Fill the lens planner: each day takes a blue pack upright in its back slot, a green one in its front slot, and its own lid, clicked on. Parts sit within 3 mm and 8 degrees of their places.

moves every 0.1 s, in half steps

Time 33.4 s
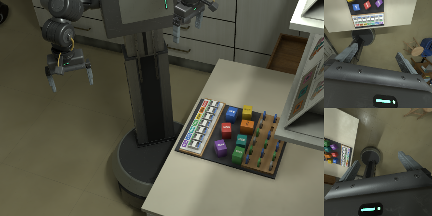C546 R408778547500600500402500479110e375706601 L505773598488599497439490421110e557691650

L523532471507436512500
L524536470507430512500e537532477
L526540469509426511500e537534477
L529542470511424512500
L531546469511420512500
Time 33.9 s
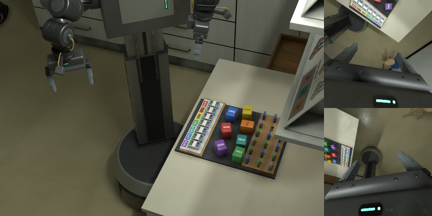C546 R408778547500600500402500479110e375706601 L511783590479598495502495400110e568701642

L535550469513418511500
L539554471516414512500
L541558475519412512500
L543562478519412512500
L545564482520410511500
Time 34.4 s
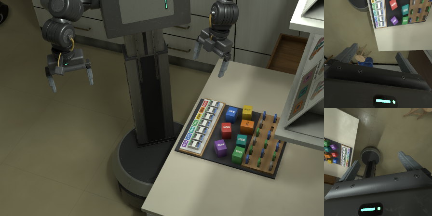C546 R409778547500600500402500479110e375706601 L522798582474596491574514434110e580716636

L548568487520408511500
L550572490522406510500
L552572494523406508500
L555576499523406508500
L555576503523406508500
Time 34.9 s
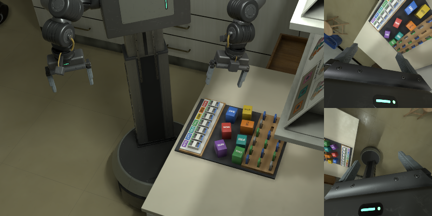C546 R409778547500600500402500479110e375706601 L536818580474596488594528518110e592733635

L556578510523408508500
L556576514522410506500
L557576519521410504500
L555574524520412503500
L555574528522414502500
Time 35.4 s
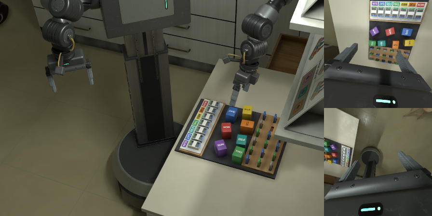C546 R409778547500600500402500479110e375706601 L551839584479597488544521588110e601749638

L553570532519420501500
L552568535518422499500
L551564538515424498500
L549560541514428497500
L545554543514432497500
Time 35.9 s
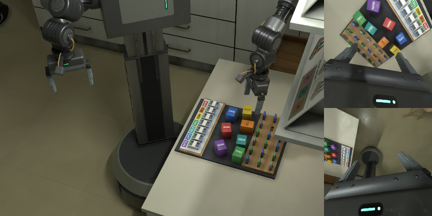C546 R409778547500600500402500479110e375706601 L565857594487599491473505596110e607762644

L543550543511436496500
L539546540511442496500
L536542539509446495500
L535538538509450495500
L531534538509456495500
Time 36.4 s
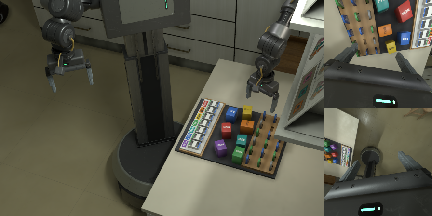C546 R409778547500600500402500479110e375706601 L576870605494600496427499568110e611770650

L526528534506462494500
L523522528504468495500
L518518524504474495500
L514516520502480496500
L511512515502484496500
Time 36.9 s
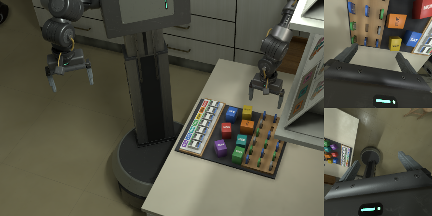C546 R409778547500600500402500479110e375706601 L582876612499600499410500544110e613774654

L508506509502490499500
L503502505500494500500
L501500502500498500500
hold
hold
hold
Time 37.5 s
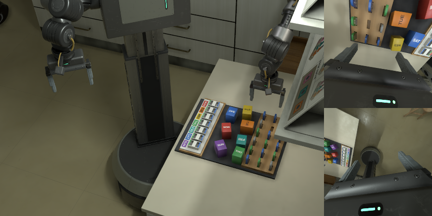C546 R409778547500600500402500479110e375706601 L583877614500600500408500539110e613774654

L500508500500500500460
L500516500500500500460
L498520501500500500460
L500522500500500500460
L500524500500500500460
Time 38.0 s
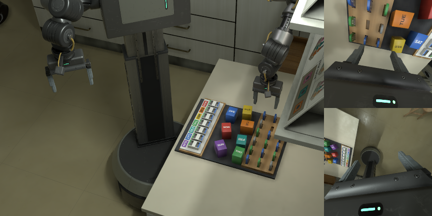C546 R409778547500600500402500479110e375706601 L583881613500600500408500540068e613777653

L500524500500500500460
L500524500499500498462
L500522500
L498520501
L500516500
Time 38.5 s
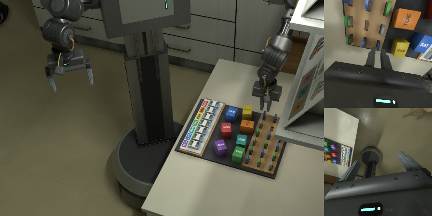C546 R409778547500600500402500479110e375706601 L583887613500600500408500540016e612780652

L500510500
hold
hold
hold
L500508500
L501516502
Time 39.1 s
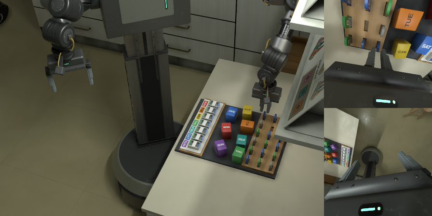C546 R409778547500600500402500479110e375706601 L583889613501600500408501540016e611782652

L501524502
L500528500
L500524500
L498518501
hold
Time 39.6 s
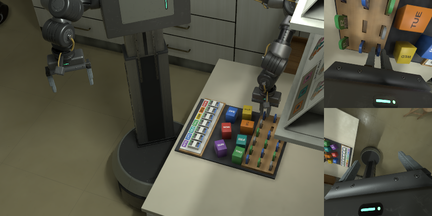C546 R409778547500600500402500479110e375706601 L583896614501600500408500540016e610786651

L500502500
hold
hold
L500500500501500502484
hold
hold
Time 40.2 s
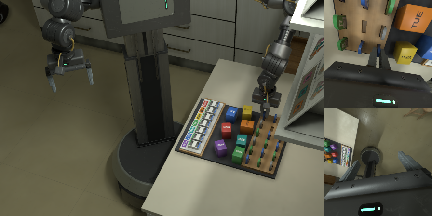C546 R409778547500600500402500479110e375706601 L583896613500600500408500540008e610786651

hold
L500496500
L500482500
L498462501
L495440503
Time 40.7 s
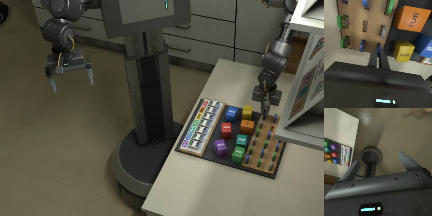C546 R409778547500600500402500479110e375706601 L583893613500600500408500540007e611784652

L490428506e509458508
L473436513e506460503
L454454519
L435476528
L424492532500500500500
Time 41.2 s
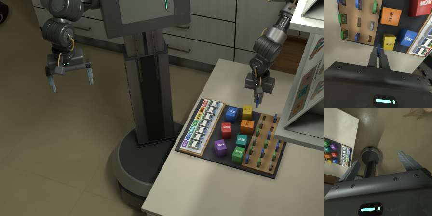C546 R409778547500600500402500479110e375706601 L573878618500600500408500539007e612776652

L419498535
L417500536
L419500535e464512445
L419500535
L419500535
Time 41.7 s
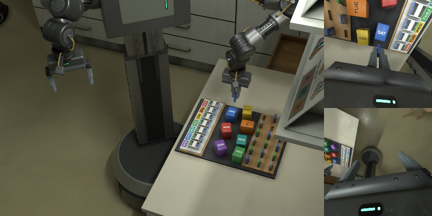C546 R409778547500600500402500479110e375706601 L551878627500600499408500539007e603780638

L422502533
L435506528
L448512522
L465528515
L483542510
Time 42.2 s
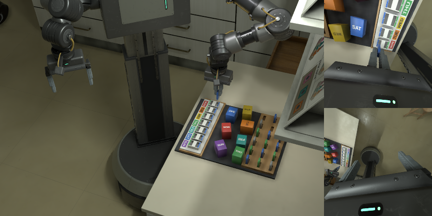C546 R408778547500600500402500479110e375706601 L535881634500600500408500539007e590788625

L495540503
L500528500
L500514500
hold
hold
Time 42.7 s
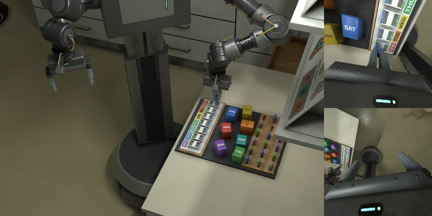C546 R409778547500600500402500479110e375706601 L534888634500600500408500539007e589793626

L498506501
L501514502
L501520502e497510502
L500522500
L500520500
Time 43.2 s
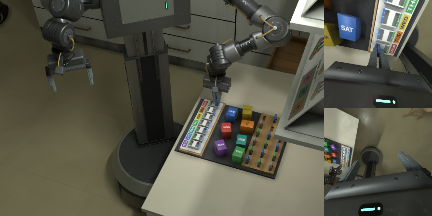C546 R409778547500600500402500479110e375706601 L534892634500600500408500540007e589796626

L498516501
hold
L500502500
hold
hold
L502502499500500500510
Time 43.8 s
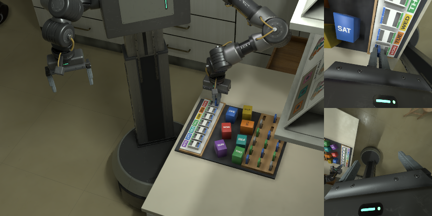C546 R409778547500600500402500479110e375706601 L534893634500600500408500540007e589797627

L502502499500500500509
hold
hold
L500490500
L498474501
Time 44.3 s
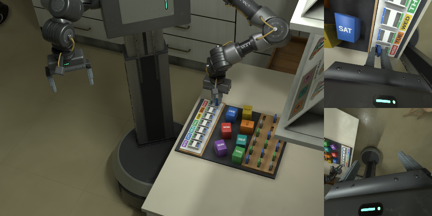C546 R409778547500600500402500479110e375706601 L534892634500600500408500539016e589797627

L502460499
L506452499
L519460494
L539478484
L559492474
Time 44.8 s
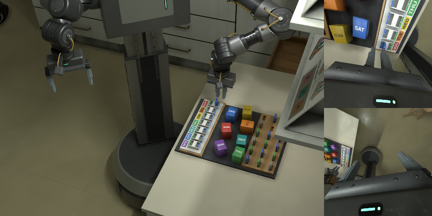C546 R408778547500600500402500479110e375706601 L540883632500600500408500540016e594788629

L578498467
L588500464e558470566
L589500463
L588498461
L588498461
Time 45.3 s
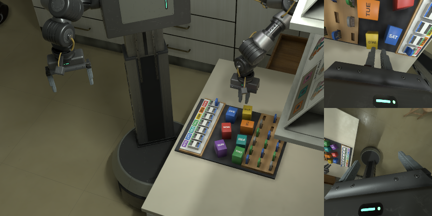C546 R409778547500600500402500479110e375706600 L563883622500600500408500540016e608781646

L588500461
L590500460
L590500460
L588500461e509488516
L587500462e505488509
